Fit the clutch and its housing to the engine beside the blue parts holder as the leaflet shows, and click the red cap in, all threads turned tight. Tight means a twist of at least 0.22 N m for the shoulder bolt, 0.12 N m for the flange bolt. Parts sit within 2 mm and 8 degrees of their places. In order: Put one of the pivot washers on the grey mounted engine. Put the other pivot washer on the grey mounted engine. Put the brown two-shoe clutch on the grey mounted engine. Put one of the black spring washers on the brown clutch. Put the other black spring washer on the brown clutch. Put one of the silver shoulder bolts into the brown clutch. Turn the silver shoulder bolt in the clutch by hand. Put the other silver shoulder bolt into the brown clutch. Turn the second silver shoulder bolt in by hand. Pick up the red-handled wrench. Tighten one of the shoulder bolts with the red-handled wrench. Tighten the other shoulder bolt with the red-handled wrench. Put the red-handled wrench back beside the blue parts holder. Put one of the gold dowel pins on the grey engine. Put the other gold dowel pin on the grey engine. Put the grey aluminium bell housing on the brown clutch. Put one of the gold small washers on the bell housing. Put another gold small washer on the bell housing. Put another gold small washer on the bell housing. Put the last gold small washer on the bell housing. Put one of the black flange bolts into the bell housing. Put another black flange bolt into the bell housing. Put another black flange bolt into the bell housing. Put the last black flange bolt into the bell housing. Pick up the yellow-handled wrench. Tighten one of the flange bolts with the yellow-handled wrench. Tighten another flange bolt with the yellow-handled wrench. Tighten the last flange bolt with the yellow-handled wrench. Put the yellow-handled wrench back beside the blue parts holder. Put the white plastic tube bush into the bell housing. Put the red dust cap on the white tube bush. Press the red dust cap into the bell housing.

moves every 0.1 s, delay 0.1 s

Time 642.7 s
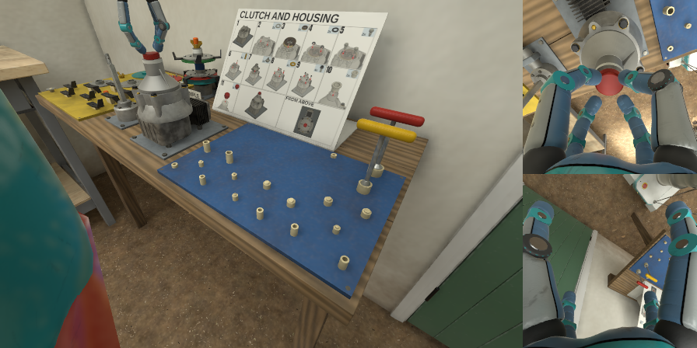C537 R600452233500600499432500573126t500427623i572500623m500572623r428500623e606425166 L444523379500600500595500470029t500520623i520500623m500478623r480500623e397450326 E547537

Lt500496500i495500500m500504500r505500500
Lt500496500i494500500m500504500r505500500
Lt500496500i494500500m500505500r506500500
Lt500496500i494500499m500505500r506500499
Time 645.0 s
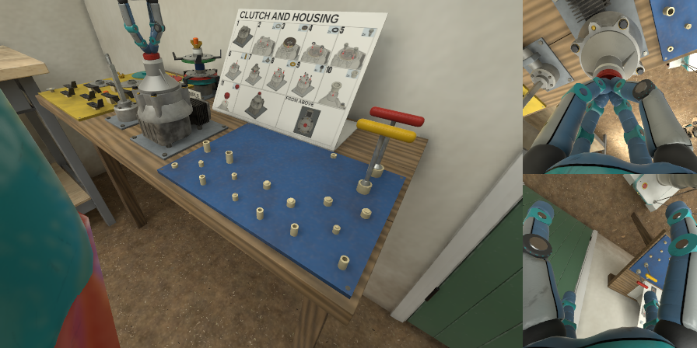C537 R600452233500600499432500573126t500427623i572500623m500572623r428500623e606425166 L444524379500600500595500470003t500508624i506500624m500492624r494500624e397450326 E547537

L499507500
L499508500t500495497
L499509499
Li493500496
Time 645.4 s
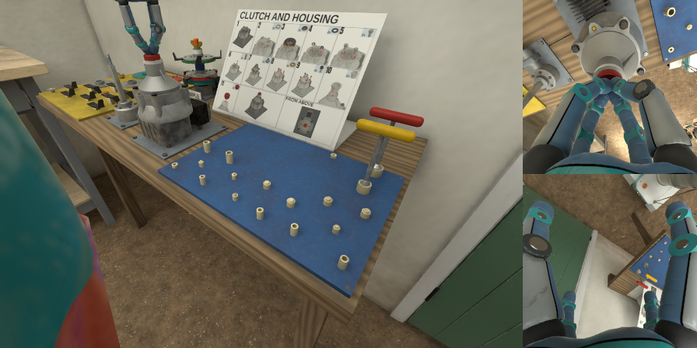C537 R600452233500600499432500573126t500427623i572500623m500572623r428500623e606425167 L444524380500600501595500470003t500508624i505500624m500492624r494500624e398450327 E547537

L500510500r507500496
Lm500507496
L500510500499501500500
hold
Lt500490495i486500492m500514492r514500492
Lt500486492i479500487m500521487r521500487
Lt500485491i478500485m500522486r522500485
L499508499i479500486m500521487r521500486
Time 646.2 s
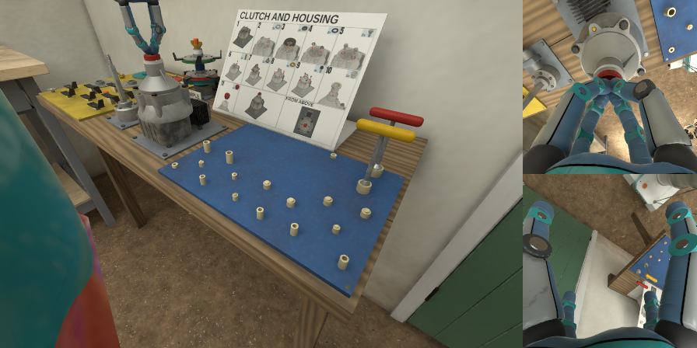C537 R600452233500600499432500573126t500427623i572500623m500572623r428500623e606425167 L444524380500600501595500469001t500507623i505500623m500493623r495500623e398450327 E547537

L499502499t500494495i489500492m500511492r511500492
L499494498t500511500i510500499m500491499r490500499
L499482495t500522500i525500500m500477500r475500500
L500470490t500522501i526500501m500477501r474500501
